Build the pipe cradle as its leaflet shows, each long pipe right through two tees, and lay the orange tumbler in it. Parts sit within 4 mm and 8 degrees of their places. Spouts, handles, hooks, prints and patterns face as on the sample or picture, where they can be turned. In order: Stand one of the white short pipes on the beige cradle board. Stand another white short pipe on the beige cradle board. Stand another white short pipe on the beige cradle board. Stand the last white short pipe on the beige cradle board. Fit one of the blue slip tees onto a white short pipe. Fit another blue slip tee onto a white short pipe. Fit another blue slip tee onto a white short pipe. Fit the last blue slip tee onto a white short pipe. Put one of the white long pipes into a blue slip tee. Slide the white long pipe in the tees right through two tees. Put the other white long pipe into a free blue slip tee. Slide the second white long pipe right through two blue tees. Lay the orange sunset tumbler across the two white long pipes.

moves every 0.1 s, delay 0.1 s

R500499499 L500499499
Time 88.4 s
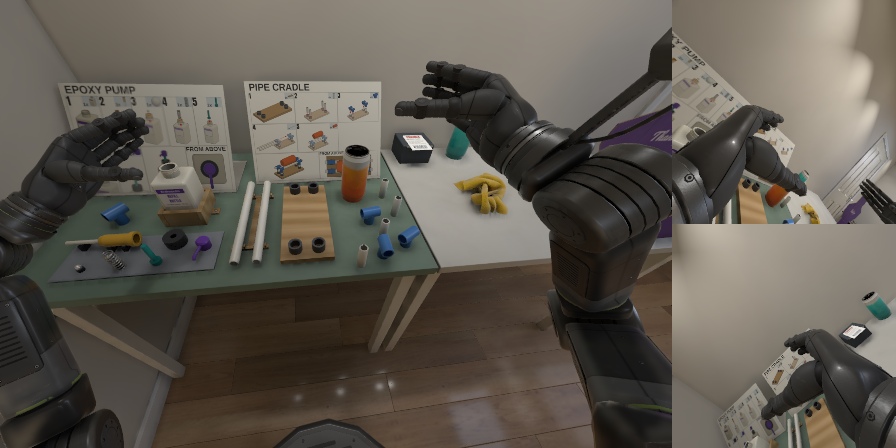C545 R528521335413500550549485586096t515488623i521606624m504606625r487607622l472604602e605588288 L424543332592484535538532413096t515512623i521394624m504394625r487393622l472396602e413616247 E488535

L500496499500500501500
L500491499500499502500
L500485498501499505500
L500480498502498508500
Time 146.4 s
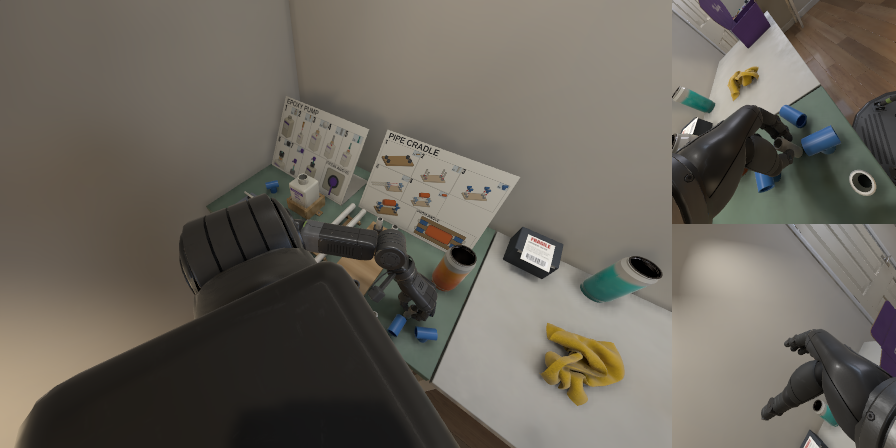C551 R631522245522500597596485478096t515488623i521606624m504606625r487607622l472604602e594602181 L550658305500600500416500554011t516464623i524439624m505437625r490460563l479461556e456608335 E561551

L491481503502501494500t501481493i498509497m500513495r500500497l500499498
L482477508504501489500t501482493i498508497m500512495r500500497l501499498
L473478513506501485500t500484494i498507497l500499498
L467483516508501484500t500485495i499506498m500511496r500499498l500499498
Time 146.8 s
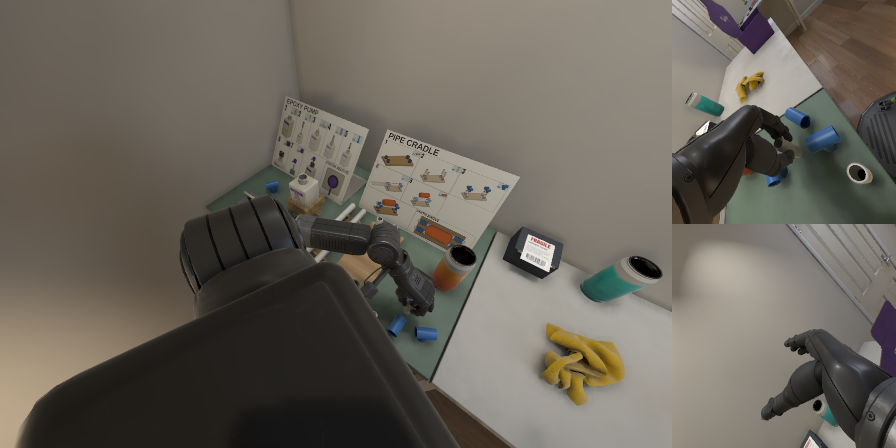C551 R631522245522500597596485478096t515488623i521606624m504606625r487607622l472604602e594601181 L546651307510599504417506555012t516465623i523439624m506437625r491460559l479460554e444599337 E561551

L467487519509501486500t500482494i499508498m499512495
L468490520510501490500t501479492i499509497m499513494r499499498l500499498
L470492521509501493500t501477491i498510497m500514494
L471494521507501498500t501479492i498509497r499499499
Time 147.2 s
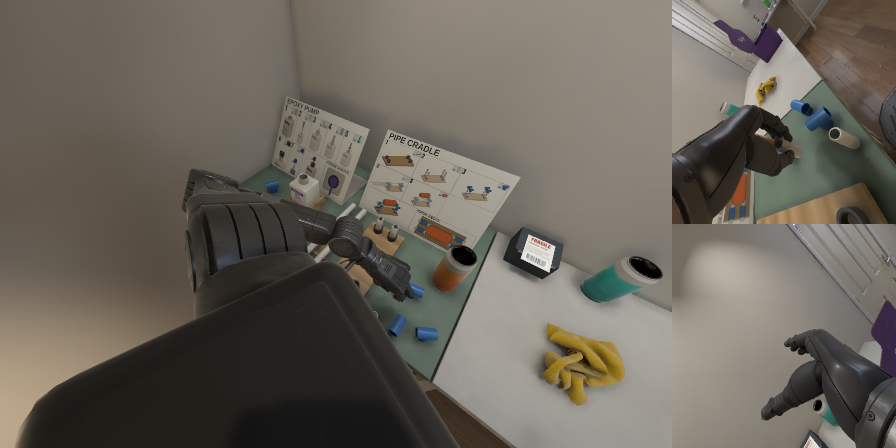C551 R631521245522500597596485478096t515488623i521606624m504606625r487607622l472604602e595601181 L534646315527595516419514557012t515465623i524440624m505437625r490459557l478459551e430578341 E561551

L471495522506500501500t501480492i498508497m500513494r500498499e484459502
L470496521504500504500e482469494
L466498518501500508500t501482493m499512495e474486480
L464498515498500511500e471504468
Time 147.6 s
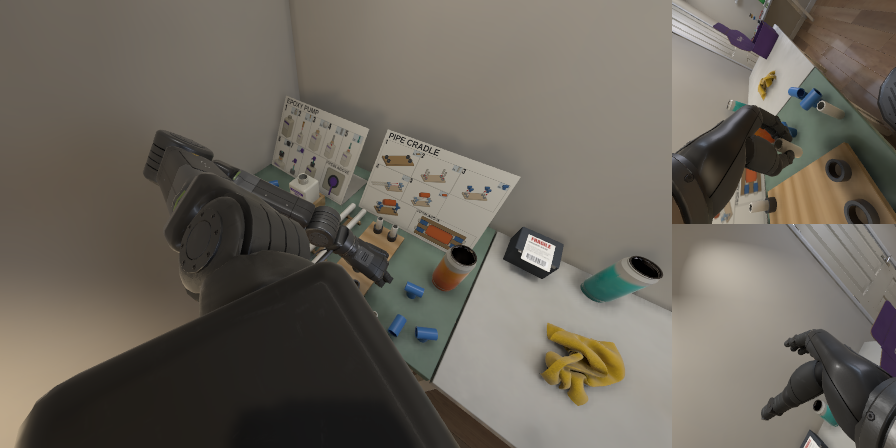C551 R631521245522500597596485478096t515488623i521606624m504606625r487607622l472604602e595601181 L524644323527594522420510559012t515465623i523440624m506437625r490457556l478458551e424565341 E561551

L465499513494501512500e473512467
L468500514490502512500e483514475
L474502515487502511500e493513486
L479504515487501509500e498514491
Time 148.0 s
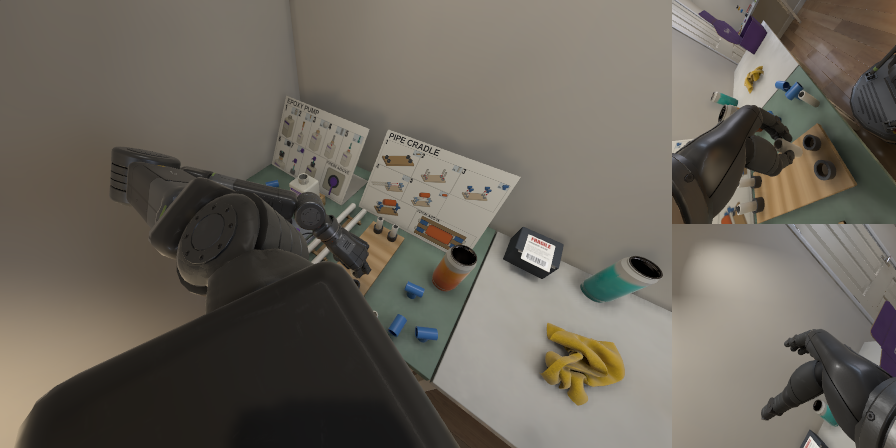C551 R631521245522500597596485478096t515488623i521606624m504606625r487607622l472604602e595601182 L508644329511599512420502560012t515465623i523440624m506437625r490457556l478458551e414569329 E561551

L486505511489501506500e501515494
L491506507493501504500t499489496i500504499m500509496e502513496
L496504503496501502500e502508499
L499502500
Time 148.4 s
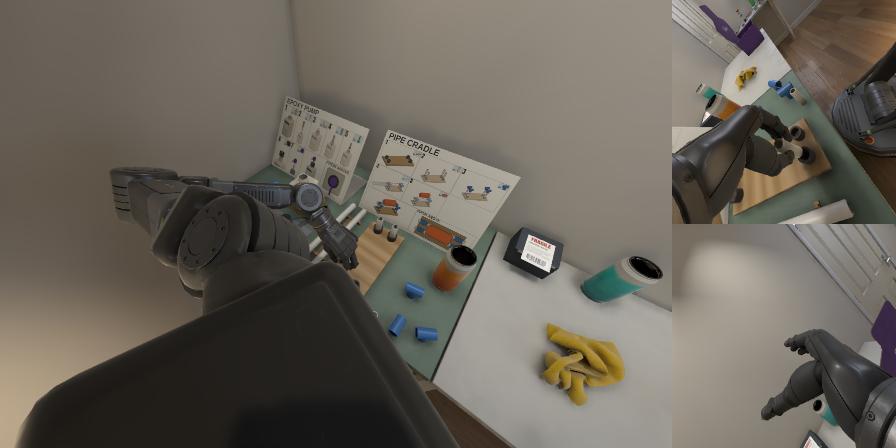C551 R631521245522500597596485478096t515488623i521606624m504606625r487607622l472604602e595601181 L502646333504600499420504560013t515466623i524439624m506437625r490457556l478458551e414574327 E561551

Lt499487496
hold
Lt500486495m500510496
hold
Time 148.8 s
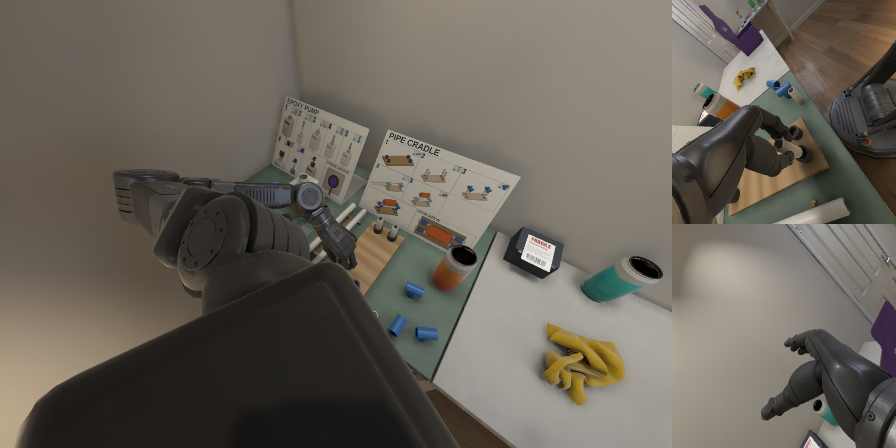C551 R631521245522500597596485478096t515488623i521606624m504606625r487607622l472604602e595601182 L502646333504600498421505561013t514466623i524440624m506437625r490457556l478458551e415574327 E561551

hold
Lt501483494i499506498m500512495
L500501499500500501500t501479492i498508497m500513494e500505497
L500503499m500514494e500507496
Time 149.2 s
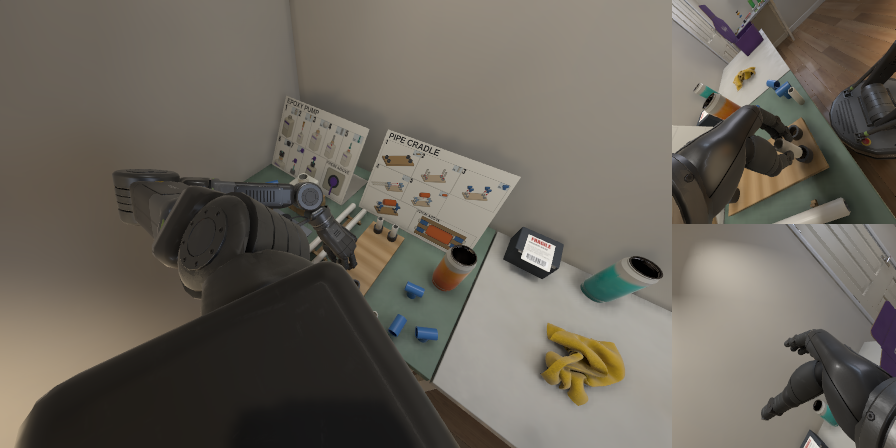C551 R631521245522500597596485478096t515488623i521606624m504606625r487607622l472604602e595601181 L502647333504600498421505561012t514466623i524440624m506437625r490457556l478458551e415574327 E561551

L500504499t502477491i498509497m500515493e500509495
L500504499e501509495
L500504499e501510494
L501504500500500501500e501511494
